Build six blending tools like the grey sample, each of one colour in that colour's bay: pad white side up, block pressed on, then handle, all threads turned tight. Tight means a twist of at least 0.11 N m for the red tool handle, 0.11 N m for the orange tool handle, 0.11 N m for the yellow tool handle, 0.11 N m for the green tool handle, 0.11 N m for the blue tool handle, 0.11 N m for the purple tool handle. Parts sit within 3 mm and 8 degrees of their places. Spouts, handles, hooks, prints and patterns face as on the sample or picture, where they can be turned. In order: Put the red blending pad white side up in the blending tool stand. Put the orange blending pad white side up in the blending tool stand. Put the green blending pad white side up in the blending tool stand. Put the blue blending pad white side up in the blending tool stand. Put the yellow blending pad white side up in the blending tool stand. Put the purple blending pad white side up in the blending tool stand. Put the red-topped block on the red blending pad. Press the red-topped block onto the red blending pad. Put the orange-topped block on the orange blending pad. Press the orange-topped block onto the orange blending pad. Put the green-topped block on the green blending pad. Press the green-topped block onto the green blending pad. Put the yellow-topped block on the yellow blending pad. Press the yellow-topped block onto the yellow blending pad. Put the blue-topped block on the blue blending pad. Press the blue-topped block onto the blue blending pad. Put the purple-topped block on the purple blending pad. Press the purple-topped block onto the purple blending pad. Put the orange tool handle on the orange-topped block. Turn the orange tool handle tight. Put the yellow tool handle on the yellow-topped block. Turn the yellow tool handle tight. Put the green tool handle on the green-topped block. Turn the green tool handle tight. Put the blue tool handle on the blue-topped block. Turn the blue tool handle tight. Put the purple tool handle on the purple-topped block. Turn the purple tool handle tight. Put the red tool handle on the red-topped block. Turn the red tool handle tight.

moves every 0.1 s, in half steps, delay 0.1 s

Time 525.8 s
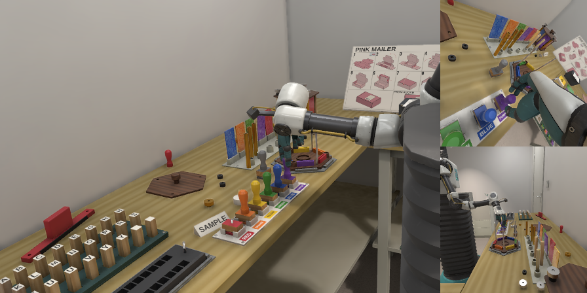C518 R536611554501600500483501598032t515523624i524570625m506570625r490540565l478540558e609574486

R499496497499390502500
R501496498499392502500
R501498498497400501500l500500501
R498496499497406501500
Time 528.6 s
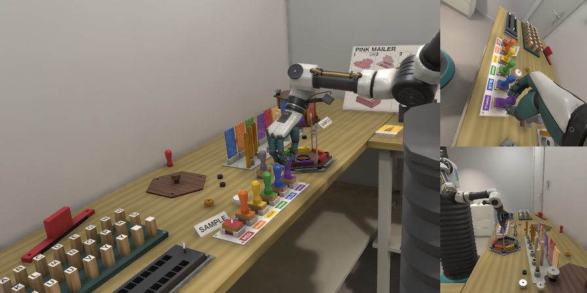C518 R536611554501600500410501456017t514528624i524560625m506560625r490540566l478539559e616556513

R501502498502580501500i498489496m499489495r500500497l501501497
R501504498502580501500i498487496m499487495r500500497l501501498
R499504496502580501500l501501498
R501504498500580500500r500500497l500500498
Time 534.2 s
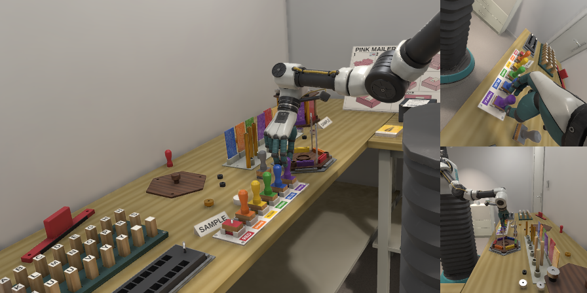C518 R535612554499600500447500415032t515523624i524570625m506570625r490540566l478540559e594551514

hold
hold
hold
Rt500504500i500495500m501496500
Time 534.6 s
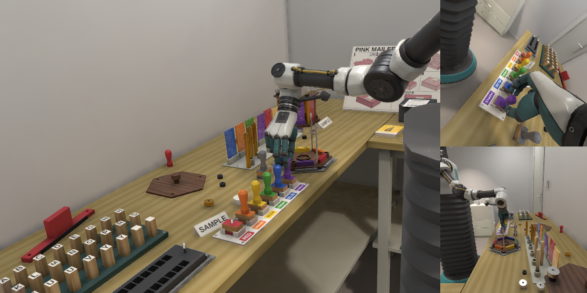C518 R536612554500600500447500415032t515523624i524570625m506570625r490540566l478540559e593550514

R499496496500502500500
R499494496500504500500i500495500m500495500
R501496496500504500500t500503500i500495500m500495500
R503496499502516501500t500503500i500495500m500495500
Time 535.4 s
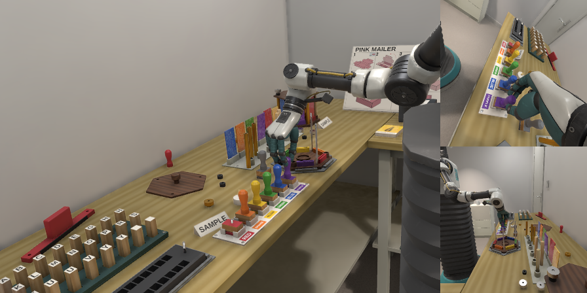C518 R536611554501600501416501446018t514527624i524559626m507560626r490540566l478540559e611555514

R501504496500582500500t503524493i498493497m499492496r500500497l501500497
R501504498500582500500t504526491i498489496m499489495
R501502498502582501500t504523491i498488495r500500497l501500497
R501502496502584501500t504524491i497486495m500487494r500500497
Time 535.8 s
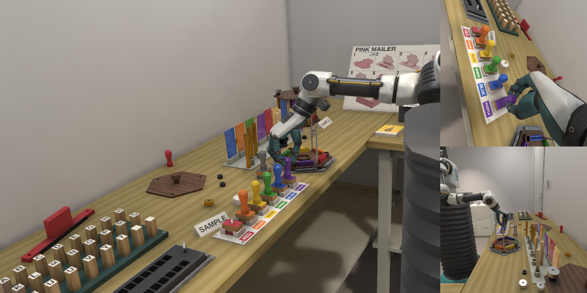C518 R536612554501600500400501495014t514531624i524560626m506561625r490540563l479540557e622558511

R501504496500582500500l500500498
R499504497500582500500r500500497l500500498
R501506498501582498500
R501506498501582498500t505524491r500501497l500501498
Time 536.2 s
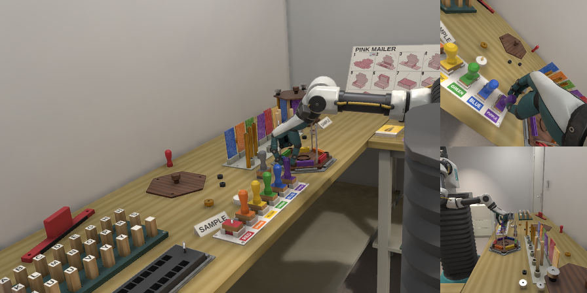C518 R536612554500600500418500557014t514531624i524560625m506561625r490540559l479540554e624567498

R501506498501582498500
R501508498501584498500
R501508498501582498500r500501499l500501498
R501506496501578498500
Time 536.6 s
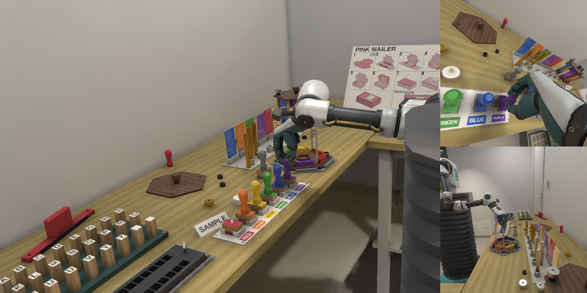C518 R536612554499600500464500593014t515531624i524560625m506561625r490541557l478541552e612573488

R501506496499576497500
R501508498499574497500r500501499
R501508498499572496500
R501506496499572496500
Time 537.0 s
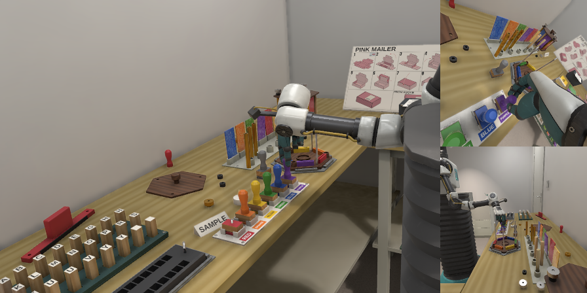C518 R535612554499600500509500600014t512531624i523559625m507561625r490542556l478541551e602574484

R501506496499568497500
R502506494499554497500t509525491r499501499
R502506494499536497500
R501496498500498500500t513525491i498489496m498485494
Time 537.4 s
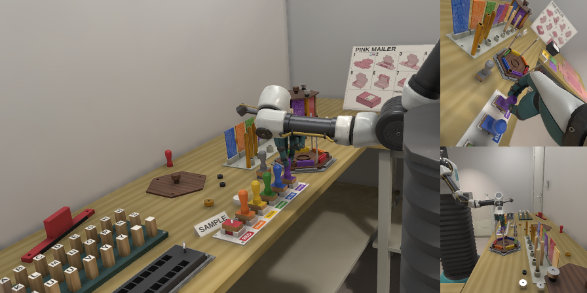C518 R535612554499600500551500586013t508531623i523558625m507562625r490543556l478542551e587569484

hold
Rt515525491
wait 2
Rt515525491
R501502496
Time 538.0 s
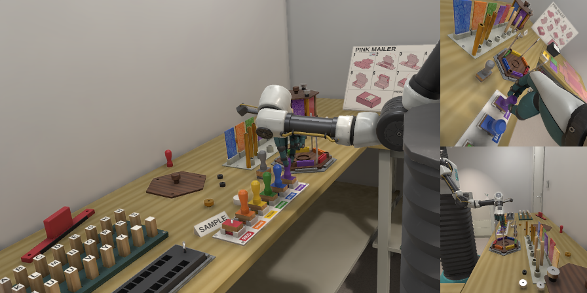C518 R535612554499600500545501589013t509531623i524558625m505561625r489543556l478542551e589570483

R502508494t516526490
R503512492
R503514492500500500500
R503516492500496500500
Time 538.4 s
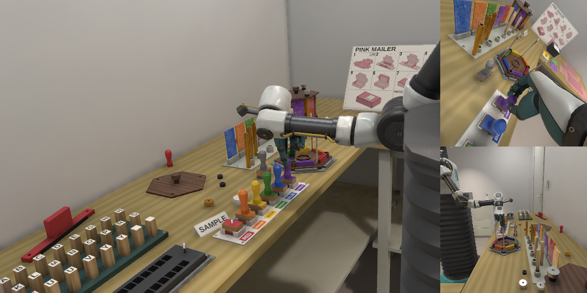C518 R535612554499600501545500589013t510531623i524558625m505561625r489543556l478542551e590570483

R503518492498492499500t517525490i497488495
R503520492499492497500
R500520494499494497500
R500520494496496499500t506524492i497488496m501487495
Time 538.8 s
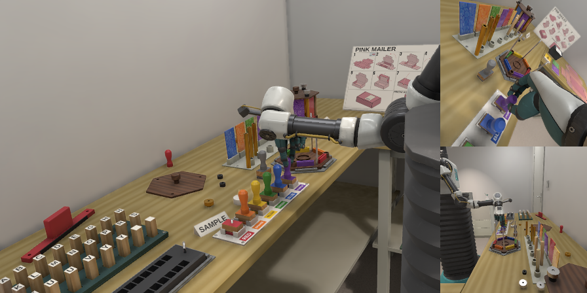C518 R535612554499600502540499592013t512531623i524559625m505561625r489543556l478542551e591571483

hold
hold
hold
R503516492t505516495i498492497m499491496
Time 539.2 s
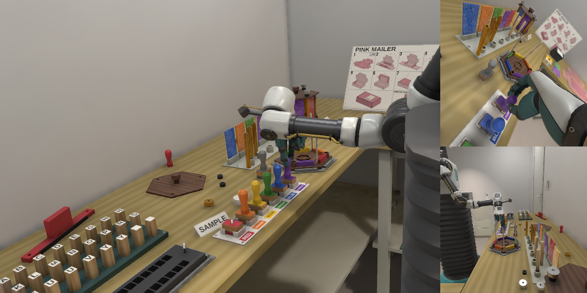C518 R535612554498600501538499592014t510531623i524559625m507561625r489543556l478542551e591571483

R502510494t501504499i500498499m500498499
R502508494t500498500i500502500m500501500
R502504494t500496500i500504500m500503500
R502500494t501494500i500509500m500507500r500500501l500500501
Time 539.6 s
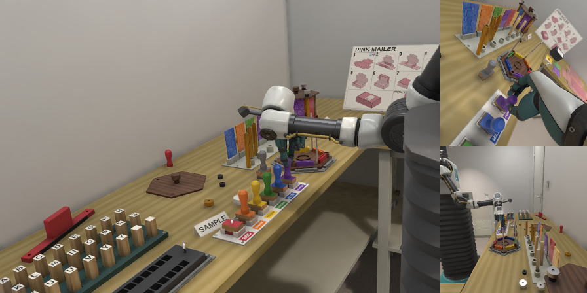C518 R535612554499600501539500592017t510529623i524560625m506563625r489543556l478542551e591571483

R501496496t503487501i500515500m500513500r500499504l500499504
R501482498t504492501i499513500r501497505l501497504
R501470498i499506500m500505500r500498506l501499504
R501462498t502500500r500500504
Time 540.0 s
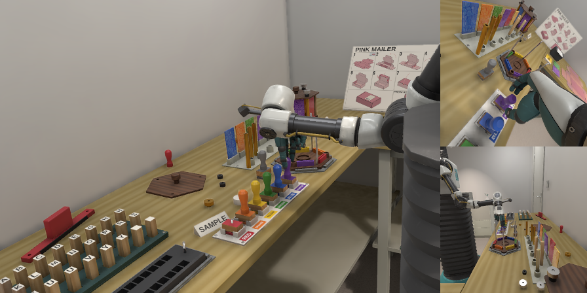C518 R535610553499600500539500592041t514519624i523575625m506575625r490540561l478539555e592571483

R501460498m500499500r500500504l500500502
R499464497i500499500r500500502l500500502
R499474497r500500502
R501486496r500500502l500500502
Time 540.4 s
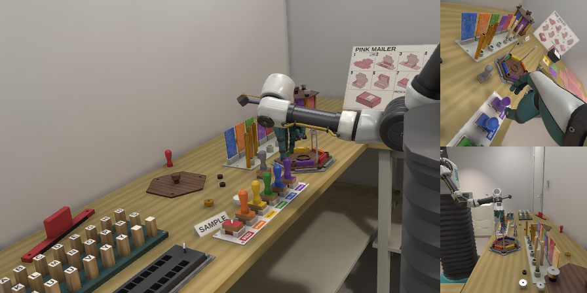C518 R535604553499600500539500592040t514519624i523574625m506574625r490540564l478540557e591571484

R501494496
hold
Rl501500501
R501494498
R501486498
R501476498
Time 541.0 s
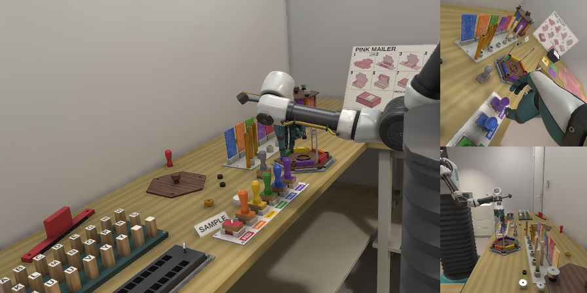C518 R535603553499600500539500592040t514519624i523574625m506574625r490540566l479539559e591570484

R501466498
R501464498
R501476498
hold
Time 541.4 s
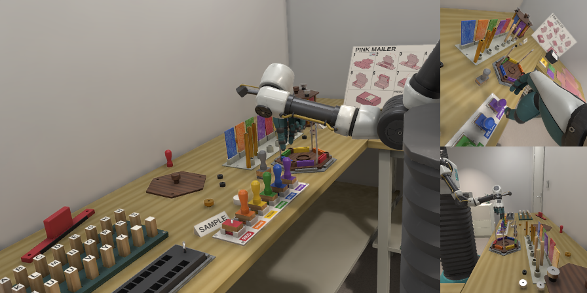C518 R535597553499600500539500592040t514519624i523574625m506574625r490540566l479539559e590570486

hold
hold
B500498504
B499493510
B498487518
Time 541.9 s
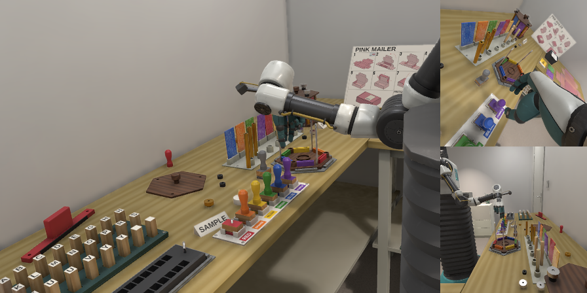C518 R534597553499600500538500593040t514519624i523574625m506574625r490540566l479540559e590570486

B497482526
B496478533
B495473540
B495468547
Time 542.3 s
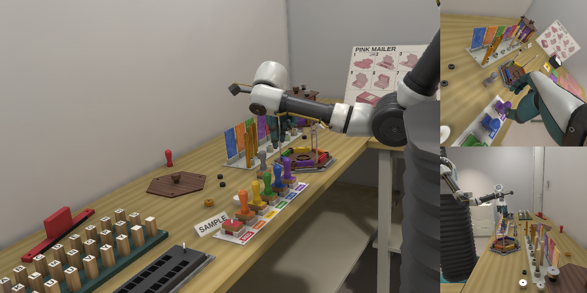C518 R527597555499600500530500595040t514519624i523574625m506574625r490540566l479540559e588570493

B495465552
B495461558
B495457563
B494455566
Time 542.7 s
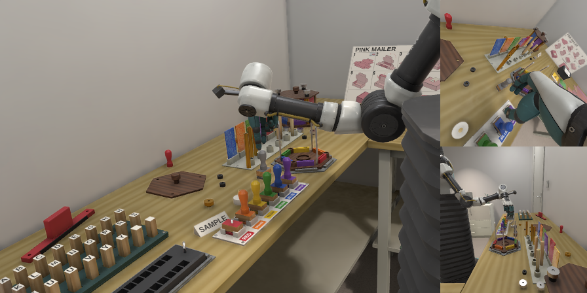C518 R513597554499600500515500599040t514519624i523574625m506574625r490540566l479540559e582570504

B494453569
B494451572
B494449574
B494449576
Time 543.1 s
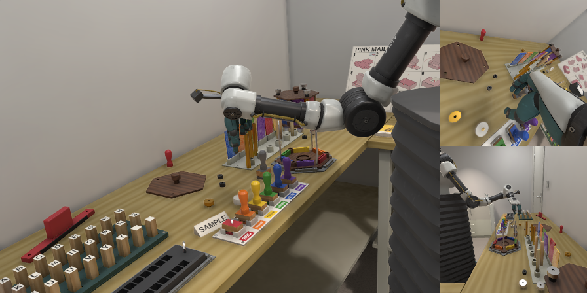C518 R495597551499600500494500600040t514519624i523574625m506574625r490540566l479540559e572570516

B494449576
B494450574
B494451573
B494452571
